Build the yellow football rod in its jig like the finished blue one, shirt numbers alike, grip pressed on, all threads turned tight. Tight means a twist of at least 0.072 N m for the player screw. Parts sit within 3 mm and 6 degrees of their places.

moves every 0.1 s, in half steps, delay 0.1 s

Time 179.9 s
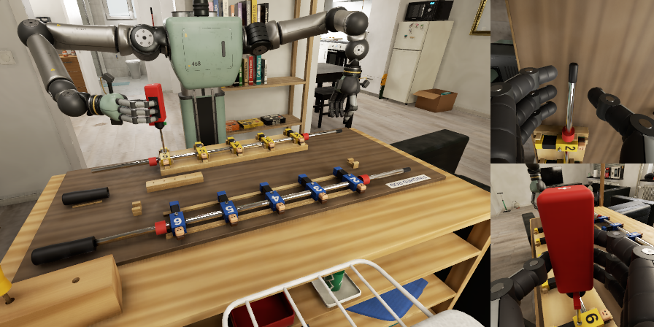C528 R431554442599508508508501400035t500473644i523525647m500526647r477526647e321507496 L592578496492600497535500406034t500527645i523475646m500475647r477475646e597497569

R502478500498488500500
R512478506500492500500
R532484515
R561486525500502500500
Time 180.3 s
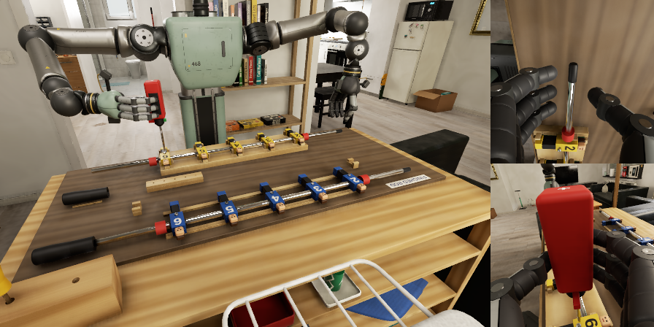C528 R432551441598508517517501402035t500473644i523525647m500526647r477526647e321510494 L592578496492600497535500406034t500527645i523475646m500475647r477475646e597497569

R586484536500506500500
R595484540500506500500
R587488538500506500500
R563496527
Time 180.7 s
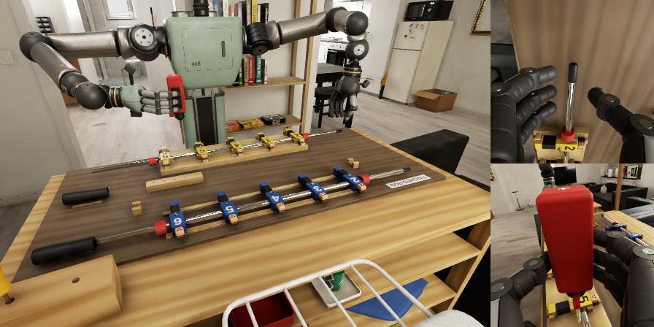C528 R449549448599509515515501401035t500473644i523525647m500526647r477526647e322516491 L592578496492600497535500406034t500527645i523475646m500475647r477475646e597497569

R537508516
R514512507
R503506505
hold
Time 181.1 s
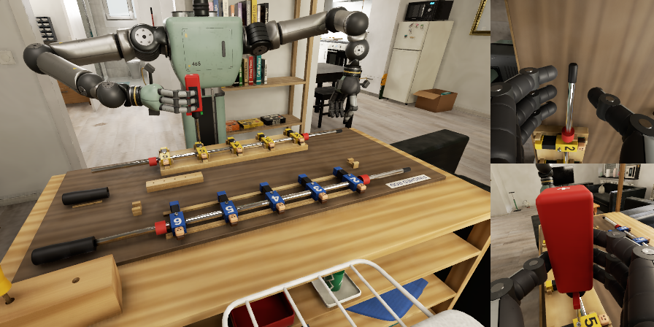C528 R458550451599509513513501401035t500473644i523525647m500526647r477526647e324524488 L592579496492600497535500406034t500527645i523475646m500475647r477475646e597497569

hold
R498498502
R498500502
R501504504500500502500
R501506504
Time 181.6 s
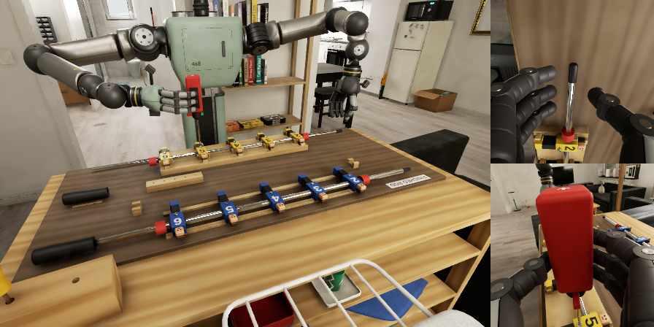C528 R458550452599509513513501401035t500473644i523525647m500526647r477526647e325524488 L592578496492600497535500406034t500527645i523475646m500475647r477475646e597497569

R501506504
R500506502
R498508502
R498506502
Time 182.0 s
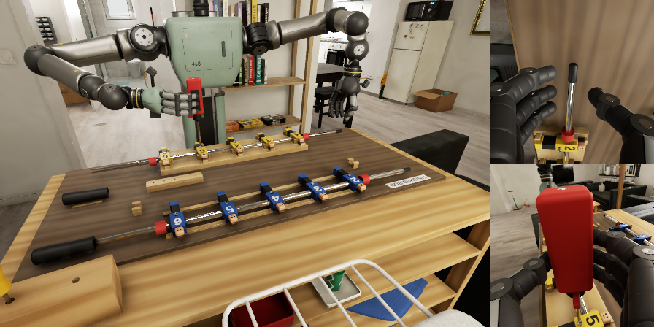C528 R459552452599510513513502401035t500473644i523525647m500526647r477526647e325525487 L592578496492600497535500406034t500527645i523475646m500475647r477475646e597497569

R498502502
hold
hold
R498502502
R498506502500502500500
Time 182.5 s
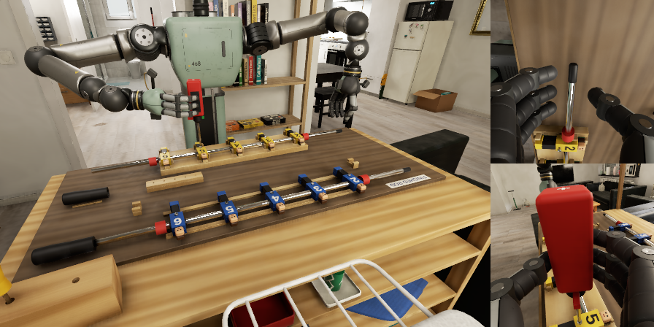C528 R459553452599509513513501401035t500473644i523525646m500526647r477526647e325525487 L592578496492600497535500406034t500527645i523475646m500475647r477475646e597497569

R498510502
R498512500500502502500
R498514500
R498514500502502502500
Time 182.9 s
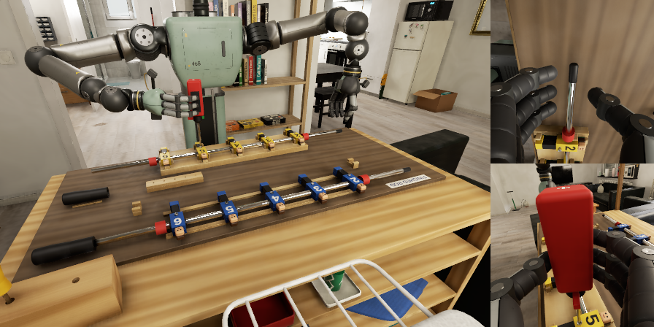C528 R459553452599509512512501401035t500473644i523525646m500525646r477526647e325526487 L592578496492600497535500406034t500527645i523475646m500475647r477475646e597497569

R498514500502504502500
R496514501
hold
hold
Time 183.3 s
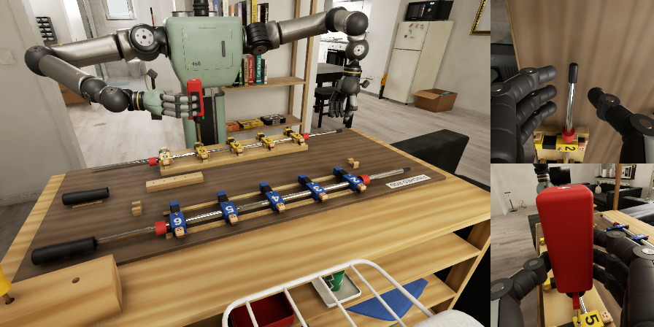C528 R459553452599508511511501401035t500473644i523525646m500525646r477526647e325525488 L592579496492600497535500406034t500527645i523475646m500475647r477475646e597497569

R498514502500502502500
R498512502500504502500
hold
hold
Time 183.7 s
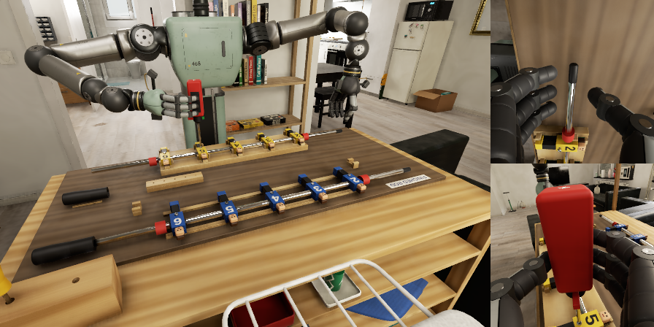C528 R459554452599508510509500400035t500473644i523525647m500525646r477526647e324525488 L592579496492600497535500406034t500527645i523475646m500475647r477475646e597497569

R498514500503502503500
hold
R497512503500504502500
hold
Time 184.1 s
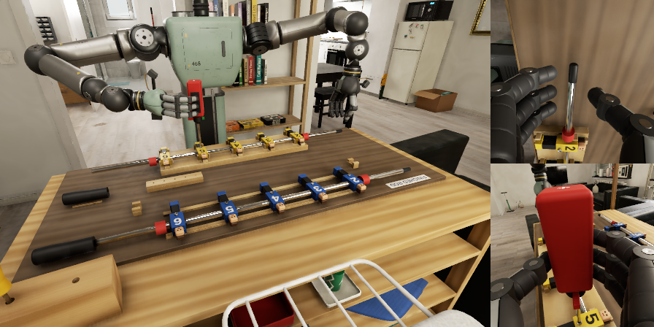C528 R459554452599509509509501400035t500473644i523525646m500525646r477526647e324525488 L592578496492600497535500406034t500527645i523475646m500475647r477475646e597497569

R496514501
R498514500502502502500
hold
R496514501501504504500
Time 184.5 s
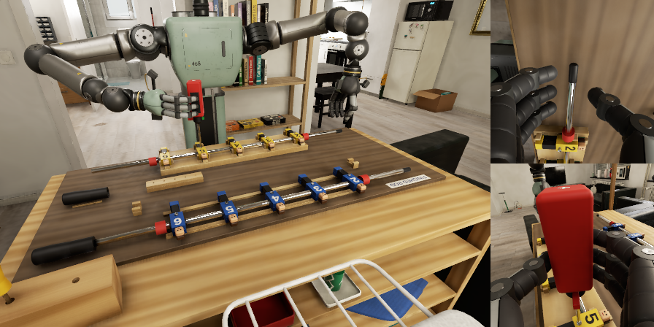C528 R459554452599508507507501400035t500473644i523525646m500525646r477526647e324524488 L592578496492600497535500406034t500527645i523475646m500475647r477475646e597497569

hold
R498514502
R498514502502502502500
hold
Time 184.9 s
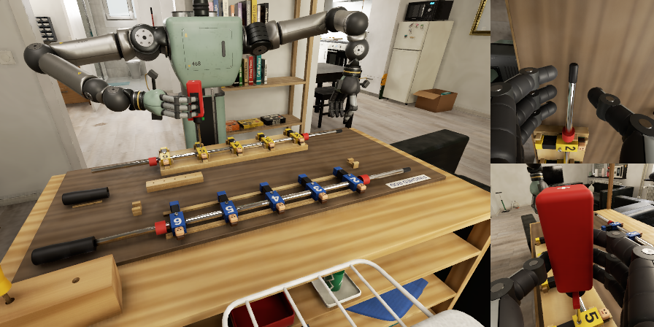C528 R459554452599509505505501400035t500473644i523525646m500525646r477526647e324524489 L592578496492600497535500406034t500527645i523475646m500475647r477475646e597497569

hold
R496512501500504502500
R496514501
R498498500500498500500
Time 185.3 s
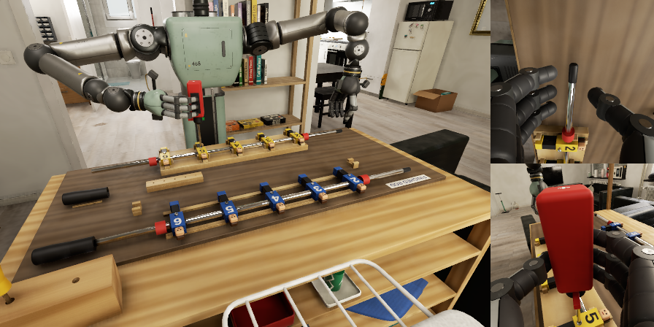C528 R459554452600508505505501400035t500473644i523525647m500525647r477526647e324523489 L592579496492600497535500406034t500527645i523475646m500475647r477475646e597497569

hold
R498498500500502500500t500536484i500474489m500474490r500473489
hold
hold
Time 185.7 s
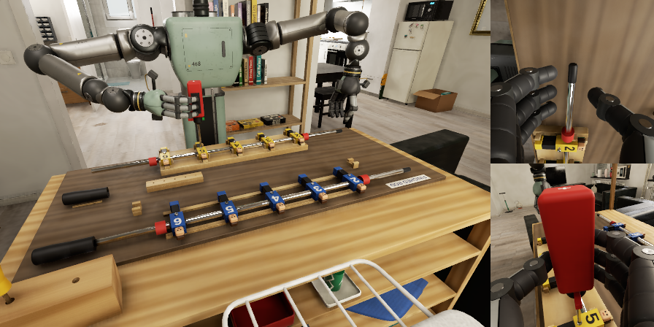C528 R459554452599509507507501400035t500473644i523526647m500526647r477526647e324524489 L592579496492600497535500406034t500527645i523475646m500475647r477475646e597497569

R500500498500486500500
R501498496500470500500
R501494496500474500500
R500488498500484500500
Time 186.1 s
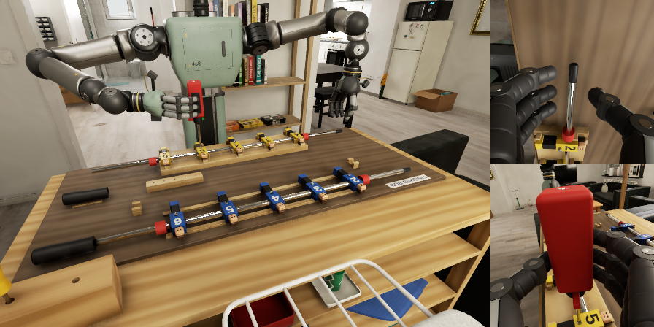C528 R459554452598509519519501402035t500472644i523525646m500525646r477525646e326529486 L592578496492600497535500406034t500527645i523475646m500475647r477475646e597497569

R500480502500488498500t500539482i500476490m500476491r500476490
R503478505500490498500
R523482511500498500500
R550486520500508500500
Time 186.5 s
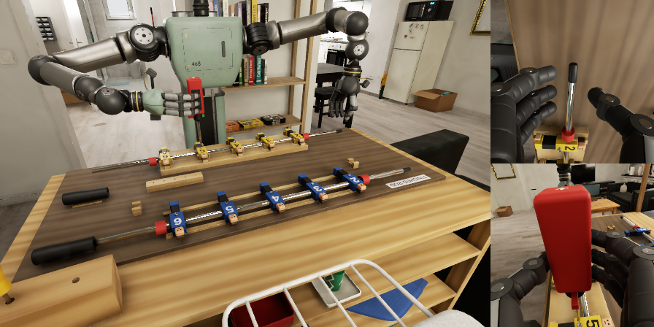C528 R459551452595508529529501404035t500471645i523524646m500524646r477525646e329532483 L592578496492600497535500406034t500527645i523475646m500475647r477475646e597497569

R579486533500514500500
R598484541500520500500
R593486540500520500500
R575492534500516500500
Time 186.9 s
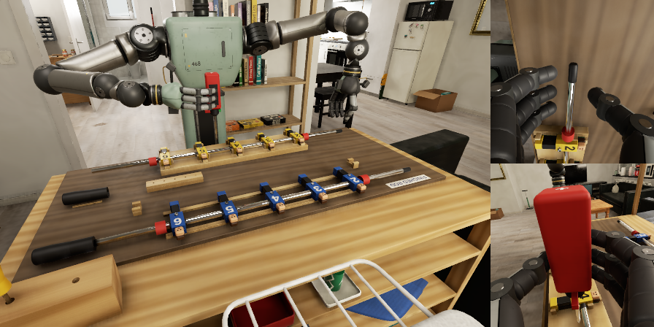C528 R475549457597509521521501402035t500471645i523524646m500524646r477525646e335541478 L592578496492600497535500406034t500527645i523475646m500475647r477475646e597497569

R546504522
R521512512500504500500
R505510505
hold
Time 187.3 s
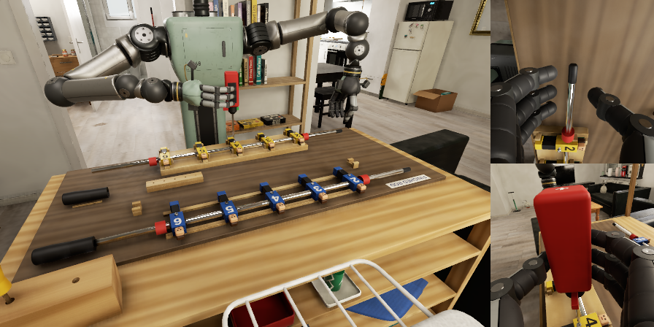C528 R487550462599509513513501401035t500471645i523524646m500524646r477525646e342549474 L592579496492600497535500406034t500527645i523475646m500475647r477475646e597497569

hold
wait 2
R500502500
R500504500502500500500
R498506500
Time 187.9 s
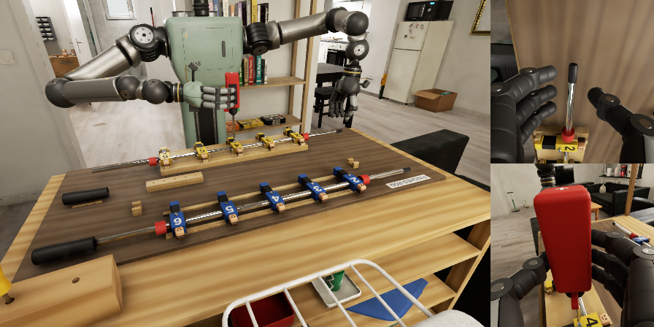C528 R487550462599509513513501401035t500471645i523524646m500524646r477525646e342550474 L592579496492600497535500406034t500527645i523475646m500475647r477475646e597497569

R498508500
R498510502
R498508502
hold
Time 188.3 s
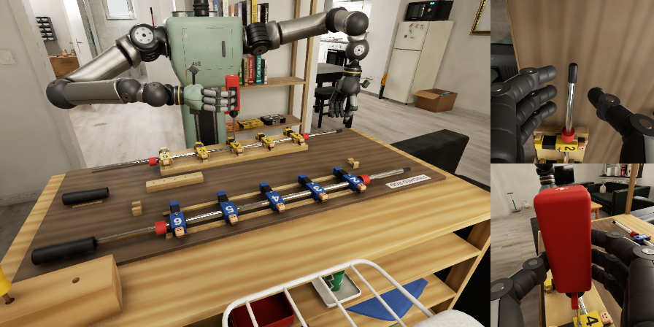C528 R487552462599509513513502401035t500471645i523524646m500524646r477525646e342551475 L592579496492600497535500406034t500527645i523475646m500475647r477475646e597497569

hold
hold
R498502502
R498508502
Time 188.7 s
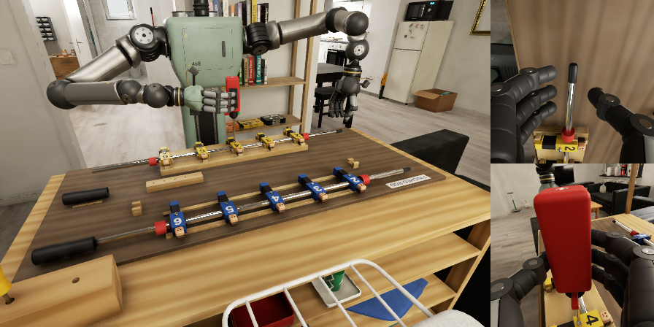C528 R487553462599509513513502401035t500471645i523524646m500524646r477525646e342551475 L592579496492600497535500406034t500527645i523475646m500475647r477475646e597497569

R498510502500502500500
R497512503
R497514503500502502500
R498516500500502502500
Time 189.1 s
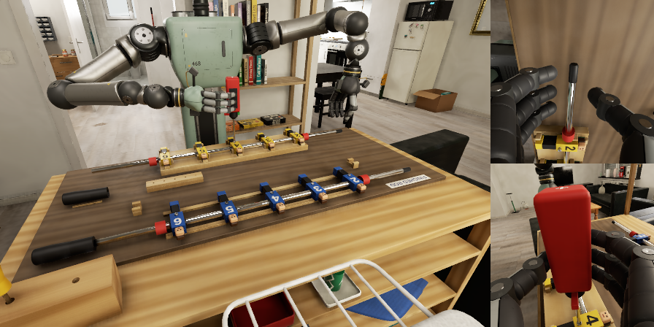C528 R487553462599508512512501401035t500471645i523524646m500524646r477525646e342551476 L592578496492600497535500406034t500527645i523475646m500475647r477475646e597497569

hold
R498516500502502502500i500477491r500476492
R498518500503504503500
R498516500501504504500
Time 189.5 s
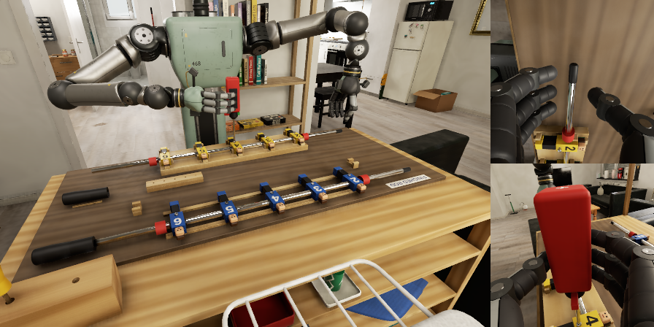C528 R487554462599507511511501401035t500471645i523524646m500524646r477525646e342552476 L592579496492600497535500406034t500527645i523475646m500475647r477475646e597497569

hold
hold
R498516502500502502500
hold
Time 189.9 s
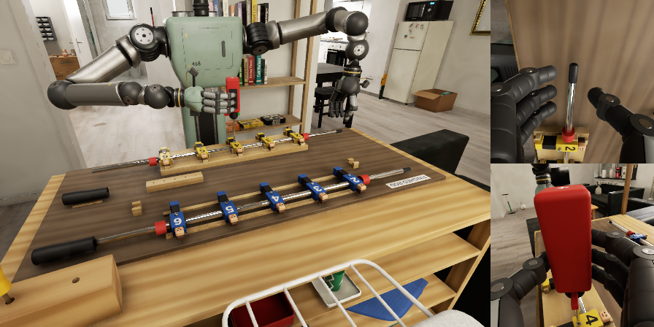C528 R487554462599508509509501400035t500471645i523524646m500524646r477525646e342552476 L592579496492600497535500406034t500527645i523475646m500475647r477475646e597497569

R496516501500502502500
R496516501501504504500
hold
hold
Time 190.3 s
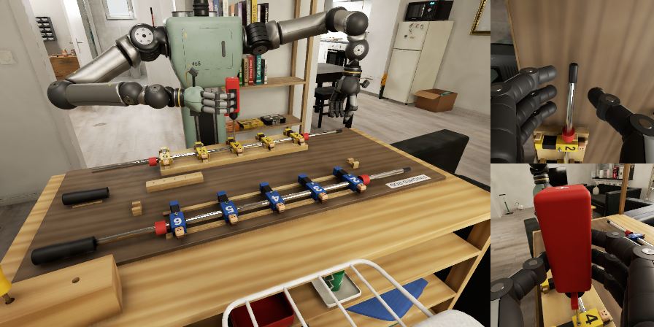C528 R487554462599508507507501400035t500471645i523524646m500524646r477525646e342552477 L592578496492600497535500406034t500527645i523475646m500475647r477475646e597497569

R498516500502502502500
hold
R498516502500502502500
hold
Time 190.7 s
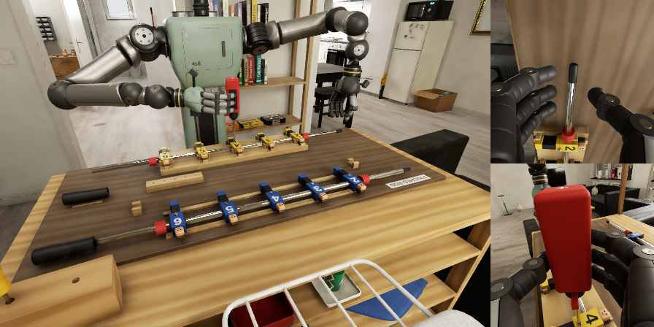C528 R487554462599508507507501400035t500471645i523524646m500524646r477525646e341552477 L592578496492600497535500406034t500527645i523475646m500475647r477475646e597497569

R498516502501504504500
hold
hold
R496516501500502502500
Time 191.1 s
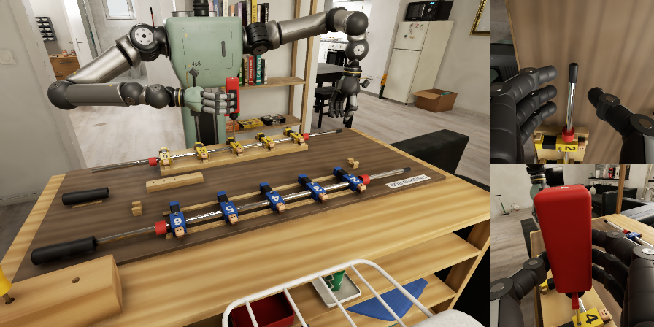C528 R487554462600508505505501400035t500472645i523524646m500524646r477525646e341552477 L592578496492600497535500406034t500527645i523475646m500475647r477475646e597497569

R498498500500500500500
hold
Rt500537483i500475489r500474490
hold
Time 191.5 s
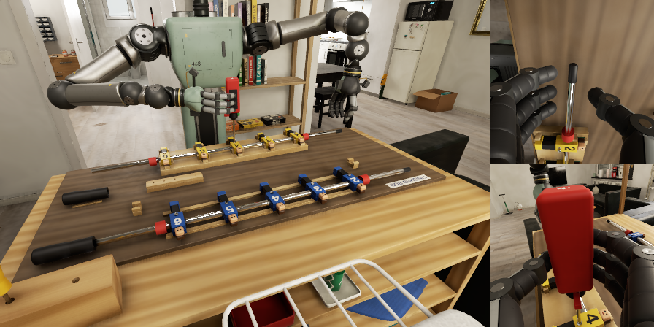C528 R487554462599508507507501400035t500473644i523525647m500526647r477526647e341552477 L592579496492600497535500406034t500527645i523475646m500475647r477475646e597497569

hold
R502500498500488500500
R503498495500472498500
R501494496500474498500
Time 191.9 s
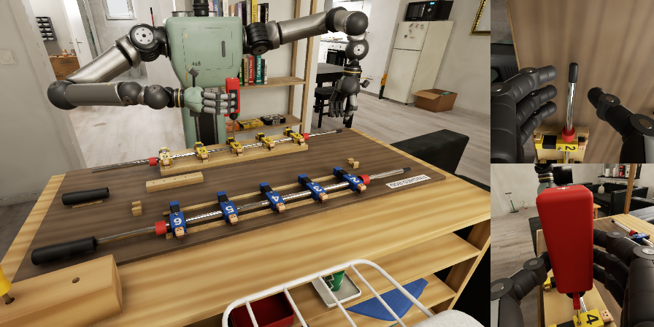C528 R487554462599508515515501401035t500472644i523525646m500525646r477526646e342552476 L592578496492600497535500406034t500527645i523475646m500475647r477475646e597497569

R500488498500484500500
R500480502500488500500
R503478505500490498500
R523482511500498498500
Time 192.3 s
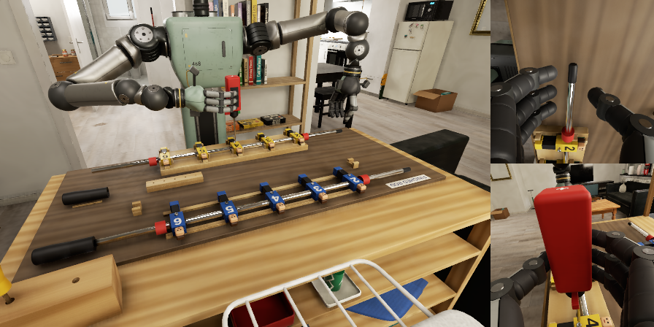C528 R487552462596508528528502404035t500472645i523524646m500525646r477525646e346551471 L592579496492600497535500406034t500527645i523475646m500475647r477475646e597497569

R548486520498508500500
R577486534500514500500
R596484542500518500500
R589486539500518500500e584542475
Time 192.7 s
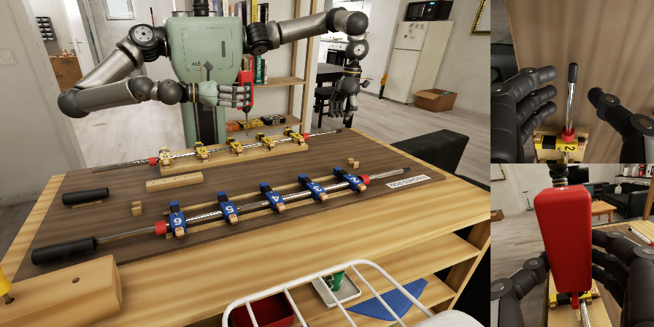C528 R500549466597508522522502402035t500472645i523524646m500525646r477525646e355557468 L592578496492600497535500406034t500527645i523475646m500475647r477475646e597497569

R573492533500514500500
R544504521500508500500
R521512512500504500500t500539482i500477491r500476491
R505510505
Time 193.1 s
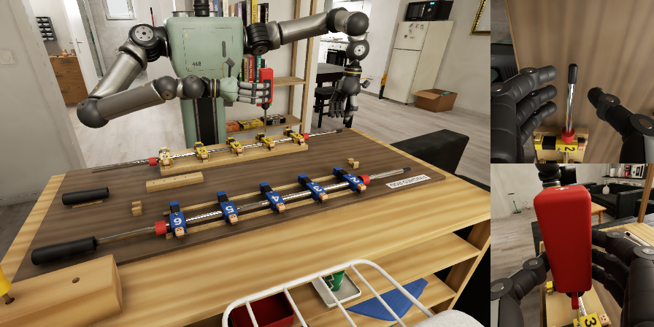C528 R514549472599509514513501401035t500472645i523524646m500524646r477525646e370564464 L593579496492600497535500406034t500527645i523475646m500475647r477475646e597497569

hold
hold
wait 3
R494496499
hold
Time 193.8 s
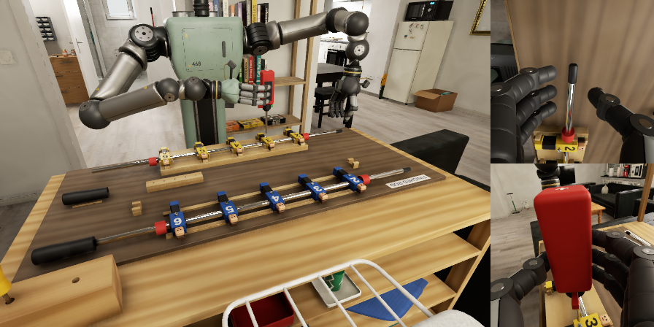C528 R515550472599509513513501401035t500472645i523524646m500525646r477525646e371566464 L592579496492600497535500406034t500527645i523475646m500475647r477475646e597497570

hold
hold
R498502502
R499504504500500502500
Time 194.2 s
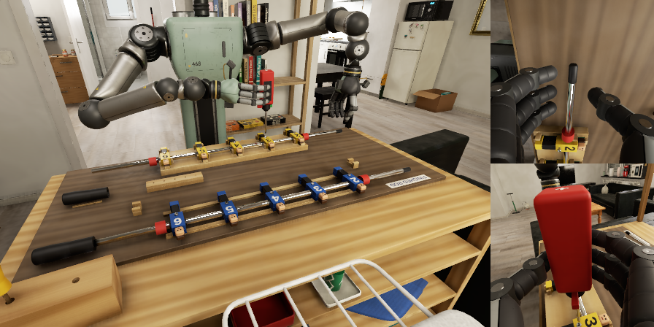C528 R515550472599509513513501401035t500472645i523524646m500525646r477525646e371566464 L592579496492600497535500406034t500527645i523475646m500475647r477475646e597497570

R499506504
R498506502
R498508500
R496508501
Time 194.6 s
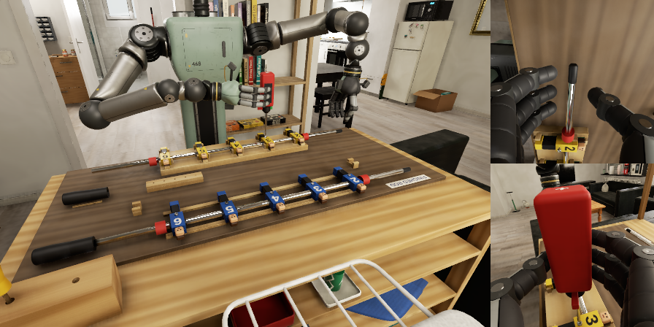C528 R515552472599510513513502401035t500472645i523524646m500525646r477525646e371566465 L592579496492600497535500406034t500527645i523475646m500475647r477475646e597497569

hold
hold
hold
R498502502
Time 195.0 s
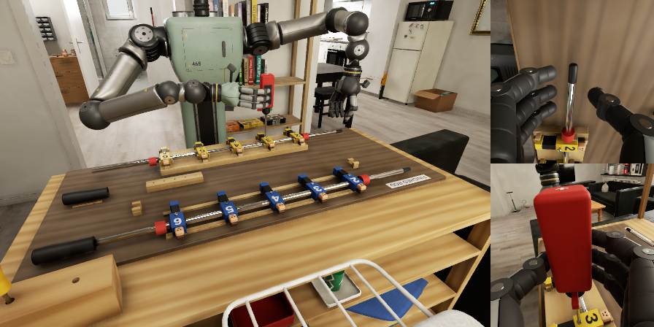C528 R515553472599510513513502401035t500472645i523524646m500525646r477525646e370567465 L592579496492600497535500406034t500527645i523475646m500475647r477475646e597497569

R498506502500502500500
R497512503
R497514503500502500500
R498516500
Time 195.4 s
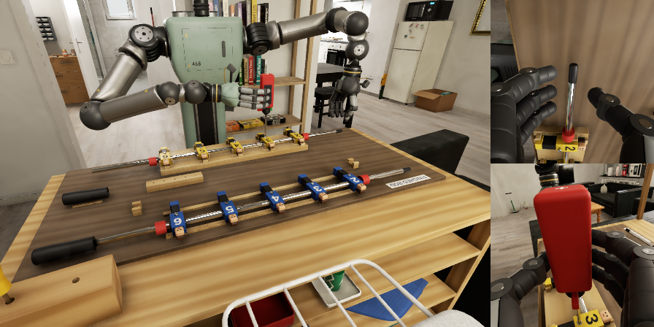C528 R515553473599509512512501401035t500472645i523524646m500525646r477525646e370567466 L592578496492600497535500406034t500527645i523475646m500475647r477475646e597497569

R498516500500502502500
R498518500
R498518500501502504500
R498518500501504504500
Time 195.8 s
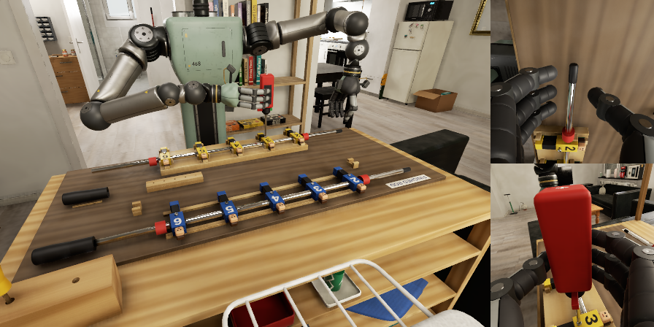C528 R515553472599508511511501401035t500472645i523524646m500524646r477525646e370568467 L592579496492600497535500406034t500527645i523475646m500475647r477475646e597497569

hold
R498516502
R498516500501502504500
hold
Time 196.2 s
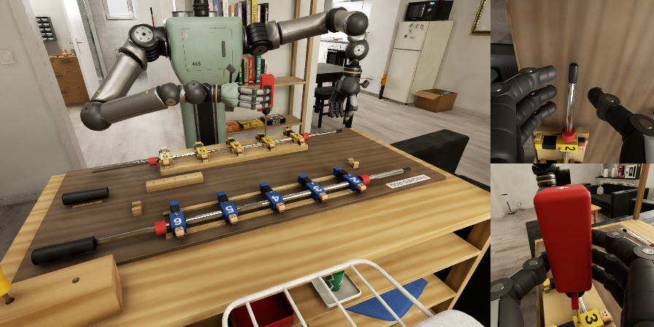C528 R515553473599508509509501400035t500472645i523524646m500524646r477525646e370568467 L592579496492600497535500406034t500527645i523475646m500475647r477475646e597497569

R498516502500502502500
R498516502500502502500
hold
R498516500501502504500
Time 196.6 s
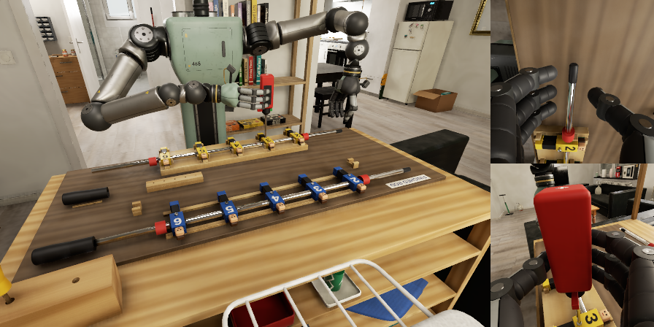C528 R515554473599508508508501400035t500472645i523524646m500524646r477525646e370569467 L592579496492600497535500406034t500527645i523475646m500475647r477475646e597497569

hold
R498516502500502502500
R498516502500502502500
R497516503500502502500
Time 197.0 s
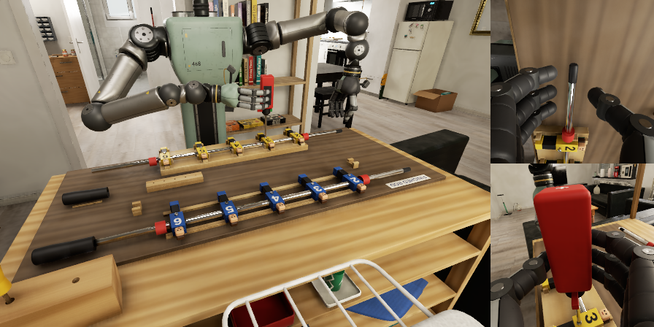C528 R515554473599508507507501400035t500472645i523524646m500524646r477525646e370569468 L592579496492600497535500406034t500527645i523475646m500475647r477475646e597497569

R497516503500502502500
R498516500501502504500
R498516500501502504500
hold
